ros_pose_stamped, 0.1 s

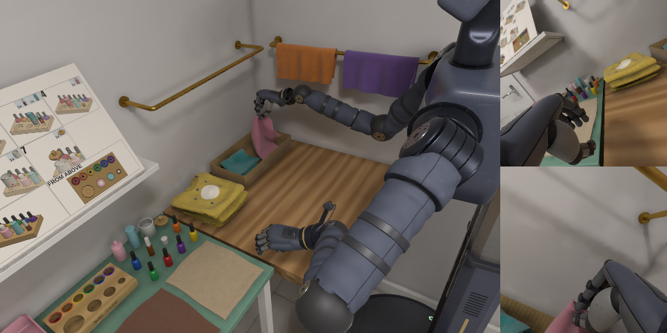R 735 -306 218, 58 8 -81, 81 -17 56, 1, tips 10 16 124, 18 28 115, 5 37 119, -12 47 122, -27 49 109. L 426 207 78, 45 -7 -89, -88 -23 -42, 32, tips 15 -24 124, 21 -70 126, 4 -70 125, -13 -71 122, -28 -73 109. Base. Camera 95 819 858, 43 -70 -58, -88 -47 -8
right_pose: {position: {x: 0.7346, y: -0.3058, z: 0.2177}, orientation: {x: 0.719, y: 0.624, z: 0.258, w: 0.166}}
right_gripper: {position: 0.0013}
right_thumb: {thumb_x: 0.0096, thumb_y: 0.0160, thumb_z: 0.1243}
right_index: {index_x: 0.0185, index_y: 0.0280, index_z: 0.1146}
right_middle: {middle_x: 0.0055, middle_y: 0.0365, middle_z: 0.1185}
right_ring: {ring_x: -0.0124, ring_y: 0.0468, ring_z: 0.1217}
right_little: {little_x: -0.0275, little_y: 0.0489, little_z: 0.1087}
left_pose: {position: {x: 0.4259, y: 0.2068, z: 0.0784}, orientation: {x: -0.758, y: 0.609, z: -0.202, w: 0.117}}
left_gripper: {position: 0.0317}
left_thumb: {thumb_x: 0.0151, thumb_y: -0.0236, thumb_z: 0.1242}
left_index: {index_x: 0.0213, index_y: -0.0704, index_z: 0.1257}
left_middle: {middle_x: 0.0040, middle_y: -0.0702, middle_z: 0.1254}
left_ring: {ring_x: -0.0127, ring_y: -0.0708, ring_z: 0.1216}
left_little: {little_x: -0.0275, little_y: -0.0730, little_z: 0.1092}
base: {forward: 0.0000, left: 0.0000, turn_left: 0.000}

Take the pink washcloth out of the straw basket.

right_pose: {position: {x: 0.7310, y: -0.3002, z: 0.2463}, orientation: {x: 0.728, y: 0.613, z: 0.266, w: 0.155}}
right_gripper: {position: 0.0007}
right_thumb: {thumb_x: 0.0103, thumb_y: 0.0165, thumb_z: 0.1243}
right_index: {index_x: 0.0180, index_y: 0.0268, index_z: 0.1134}
right_ring: {ring_x: -0.0124, ring_y: 0.0467, ring_z: 0.1217}
right_little: {little_x: -0.0277, little_y: 0.0494, little_z: 0.1091}
left_pose: {position: {x: 0.4259, y: 0.2069, z: 0.0783}, orientation: {x: -0.758, y: 0.609, z: -0.202, w: 0.117}}
left_thumb: {thumb_x: 0.0152, thumb_y: -0.0228, thumb_z: 0.1249}
left_index: {index_x: 0.0213, index_y: -0.0707, index_z: 0.1258}
left_middle: {middle_x: 0.0041, middle_y: -0.0706, middle_z: 0.1258}
left_ring: {ring_x: -0.0126, ring_y: -0.0704, ring_z: 0.1214}
left_little: {little_x: -0.0279, little_y: -0.0729, little_z: 0.1087}
